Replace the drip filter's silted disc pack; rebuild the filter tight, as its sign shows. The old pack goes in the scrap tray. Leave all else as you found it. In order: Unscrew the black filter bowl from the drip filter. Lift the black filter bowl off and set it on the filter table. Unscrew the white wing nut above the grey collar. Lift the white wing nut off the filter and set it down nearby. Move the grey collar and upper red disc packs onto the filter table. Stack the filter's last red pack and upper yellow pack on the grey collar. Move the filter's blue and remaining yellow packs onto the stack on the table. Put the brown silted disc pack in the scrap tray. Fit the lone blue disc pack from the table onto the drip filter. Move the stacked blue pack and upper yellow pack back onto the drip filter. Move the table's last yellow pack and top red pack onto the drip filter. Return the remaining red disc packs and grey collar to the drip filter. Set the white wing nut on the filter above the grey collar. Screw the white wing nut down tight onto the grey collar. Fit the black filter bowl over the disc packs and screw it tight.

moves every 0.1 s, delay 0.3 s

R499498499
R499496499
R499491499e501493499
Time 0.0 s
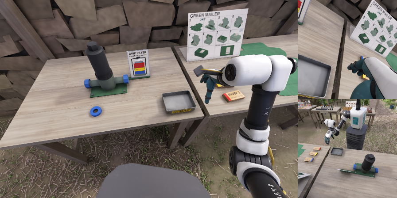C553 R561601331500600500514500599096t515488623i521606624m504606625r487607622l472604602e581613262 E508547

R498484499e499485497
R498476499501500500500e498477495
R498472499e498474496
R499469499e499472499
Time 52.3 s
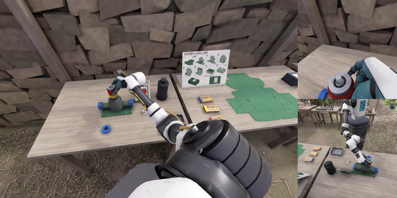C548 R444638391433571479470500595046t515505625i515589626m506543574r491540566l479539560e526620310 E455547

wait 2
R500498498t500504500i500497500
hold
Ri500497500
Rt500503500i500496500
Rt500503500
Rt500503500i500497500
Rt500503500i500496500
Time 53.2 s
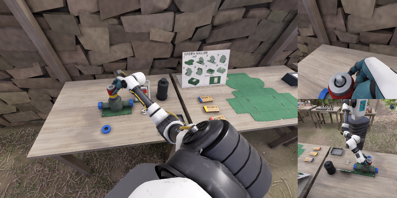C548 R444638390433571479470500595041t515508625i515586626m506543574r491540566l479539560e526620310 E455547

Rt500503500i500496500
Rt500503500i500496500
Rt500502500
Rt500509499i500491499m500500498r500500498l500501498
Rt501515498i501484498m500500497r500500497l501500497
R500493499t501517497i501483497m500500497l501501497
R500485499t501518497i502481497m500500497r500500497l501501497
R500472499500500501500m500500497r499500497
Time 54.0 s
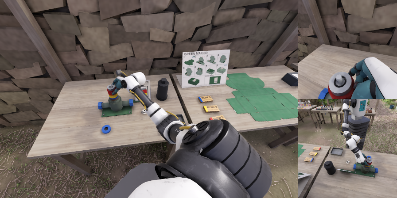C548 R444638390433571479470500595034t515512625i515580626m506543574r491540566l478539559e526620310 E455547

R500460498t501519498m500500497l500500498
R501454496m500500497r500500497l500500498
R503457491500499501500
R507467481500498501500m500500497r500501497l500501498
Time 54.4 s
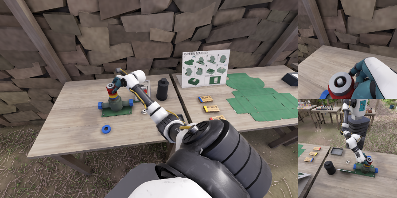C548 R444633390433571479470500595033t515513624i515579625m506543569r490540562l479540555e526619311 E455547

R513482467500497500500
R518501458500496500500m500500497l500501498
R519519455499495500500m500501498r500501498
R518533458499495500500
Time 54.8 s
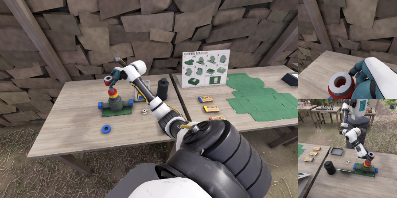C548 R445618388432570478469500595032t515514625i515579625m506543566r490540559l479540553e529617314 E455547

R515541462500496500500
R513544465500497500500m500501499r499502499
R513546465500497500500
R514546466500496500500
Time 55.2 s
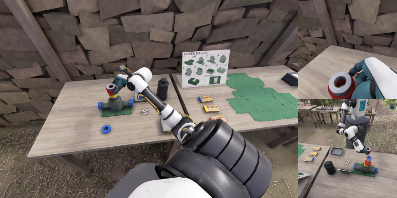C548 R452623372434570474464500593033t515514625i515579625m506544563r490542556l478541551e544622306 E455547

R514546466500496501500
R514546467499497500500
R514546467499497500500
R513546467500497500500
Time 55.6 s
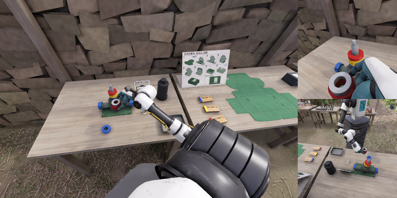C548 R458641359435570472460500592033t515514625i515579625m506545562r490543556l478541551e554626293 E455547

R513546467500497500500
R511546471500497500500
R508544479
R505540488
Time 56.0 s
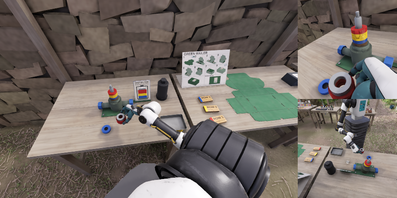C548 R463660346436570468456500590033t515514625i515579625m506545562r489543556l478541551e560629280 E455547

R502530495
R500518499
R499508500
hold
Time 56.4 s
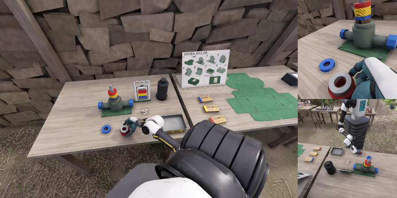C548 R467677337436569467454500589033t515514625i515579625m506545562r489543556l478541551e560630271 E455547

hold
hold
Rt500509499i501491499
Rt499500500i499500500
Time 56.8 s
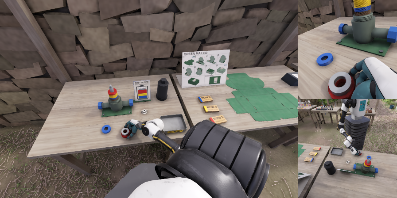C548 R467682337436569467454500589033t516513625i515579625m506545562r489543556l478541551e559631271 E455547

R499499499t500498500i500502500
R499496500t500496500i500504500
R501485501t500491500i500509500m500499503r500499502l500499502
R503472504i500509500m500499506r501496503l500499504
R505468513t499496500i500505500r500499505l500499503
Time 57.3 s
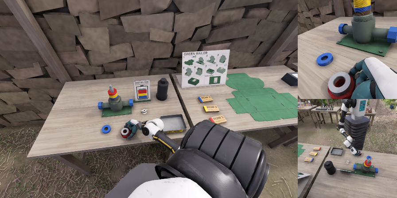C548 R467682337436570467454500589036t516511625i515581626m506545562r489543556l478541551e559631271 E455547

R506470524500502500500m500500506r500499503l501499505
R505472539500503500500m500500506r500501505
R504472549500504499500r500499505l501499504
R500471556501505499500m500500503r500499505
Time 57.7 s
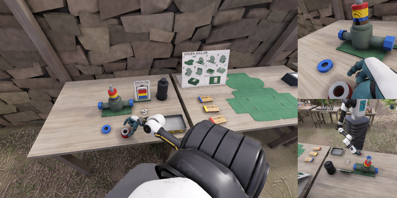C548 R469673340436570467454500589047t515504625i515589626m506544568r490541560l478540555e563629273 E455547

R496471556501505499500r500500502
R489471554500505500500r500500501l500500501
R484471553500505500500
R478471551500505500500
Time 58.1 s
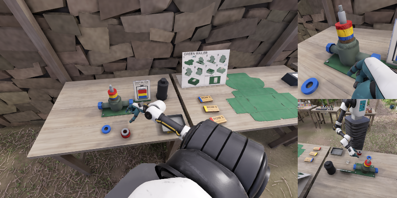C548 R470663359435570471459500591047t515505625i515589626m506544574r490540565l479539559e565624288 E455547

R474472548501505499500
R469474542501505499500
R465477534501504499500
R463484518500503500500
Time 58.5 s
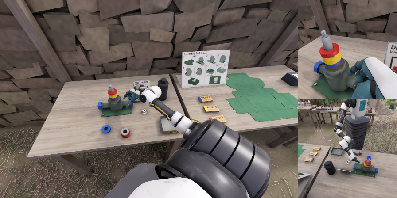C548 R464652380433570475465500594047t515505625i515589626m506544574r490540566l478539560e554622302 E455547

R464490504
R473496495
R482497494
R492498495
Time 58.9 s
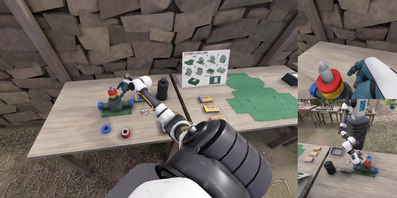C548 R450645392433570477469501595047t515505625i515589626m506544574r490540566l478539560e534620309 E455547

hold
hold
hold
hold
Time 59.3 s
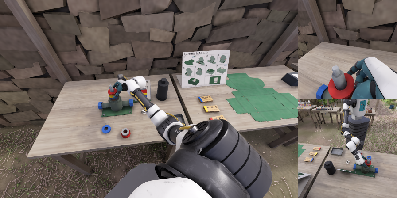C548 R444644390433570478469500595047t515505625i515589626m506544574r490540566l478539560e526621309 E455547

Rt500503500i500496500
hold
R500498499i500496500
Rt500503500i500496500
Ri500496500
Rt500503500i500496500
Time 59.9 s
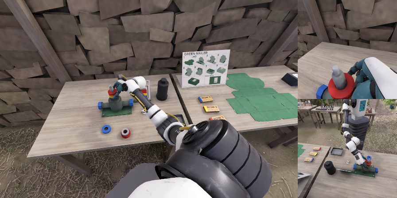C548 R444644390433570478469500595043t515506625i515586626m506544574r490540566l478539560e526621308 E455547

Rt500503500i500495500
hold
Rt500503500i500499500
Rt500503500i500501500
Rt500501500i500497500
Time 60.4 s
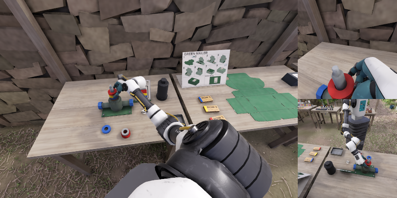C548 R444644390433570478469500595037t515510625i515581626m506544574r490540566l478539560e526621308 E455547

Rt501507499i501489499m500500498r500500498l501500498
Rt501514498i501482497m500500497r500500497
Rt501516498i501482497m500500497l501500497
R500493498t501518498i502481497m500500497r500500497l501500497
R500485498501500500500i502481497m500500497r500500497
R500472498m500500497r500500497l500500498
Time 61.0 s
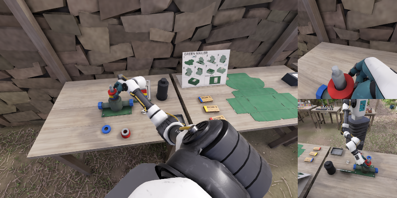C548 R444644390433570478469500595034t515512624i515578625m506544572r490540564l479539558e526621308 E455547

R500459498m500500497r500500497l500500498
R501450498
R501446497500500501500m500500497r500501497l500501498
R503450491500499501500
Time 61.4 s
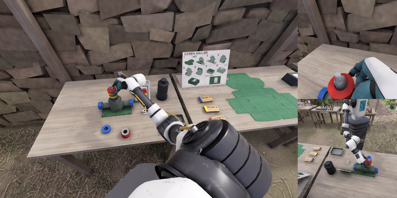C548 R444638390433571479470500595033t515513624i515578625m506544568r490540560l479539555e526621309 E455547

R507460481m500500497l500501498
R513477469499497500500
R518494458499496500500m500501498r499501499l500501499
R520512453500495500500
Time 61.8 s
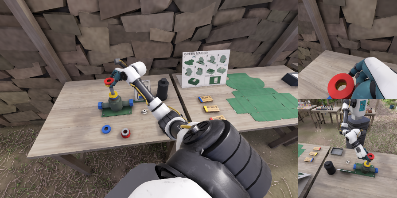C548 R445619388432570478469499595033t515513625i515578625m506544565r490541558l479540553e528617313 E455547

R518527455500495500500
R516538460500495500500r500502499l500501499
R515542463499496500500
R515544464500496500500
